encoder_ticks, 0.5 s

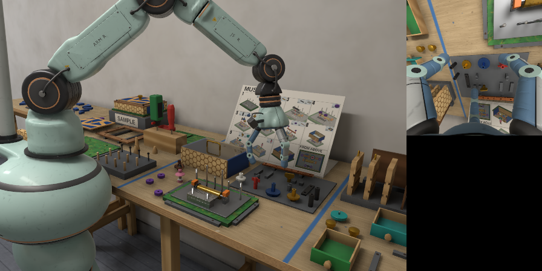R joints 50 41 84 -10 47 -97, 350 -494 135, -7 -18 -98, 59 79 -19, 99, tips 0 -58 147, 50 29 147, -49 29 147. Torso joints 322. Base. Camera -435 -840 466, 76 58 -30, 61 -79 1
2622,2520,3003,1937,2585,940,99,0,-58,147,50,29,147,-49,29,147,322,0,0,2048

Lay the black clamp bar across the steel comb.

2592,2688,2681,1925,2667,642,100,0,-58,147,49,29,147,-50,29,147,322,0,0,2048
